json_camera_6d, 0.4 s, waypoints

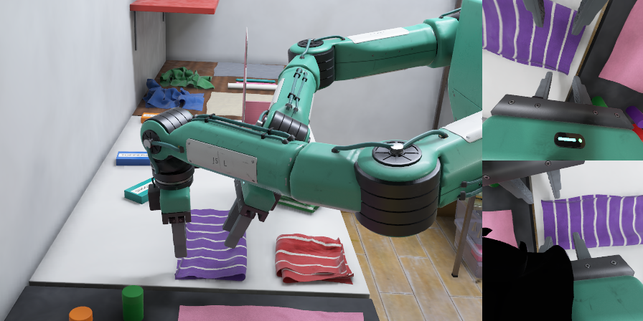R -19 131 992, -42 82 39, -9 -46 88, 40. L -107 144 964, 3 90 43, 11 43 -90, 40. Base. Camera 570, 4 -93 -38
{"right": {"position": [-0.019, 0.131, 0.992], "rotation": [-0.901, -0.337, -0.275, -0.095, -0.464, 0.881], "gripper": 0.040}, "left": {"position": [-0.107, 0.144, 0.964], "rotation": [0.993, -0.079, 0.085, 0.111, 0.426, -0.898], "gripper": 0.040}, "base": [0.000, 0.000, 0.000]}

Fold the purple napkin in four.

{"right": {"position": [-0.015, 0.156, 0.972], "rotation": [-0.895, -0.416, -0.164, 0.034, -0.430, 0.902], "gripper": 0.040}, "left": {"position": [-0.098, 0.156, 0.970], "rotation": [0.999, -0.029, -0.038, -0.022, 0.433, -0.901], "gripper": 0.040}, "base": [0.000, 0.000, 0.000]}
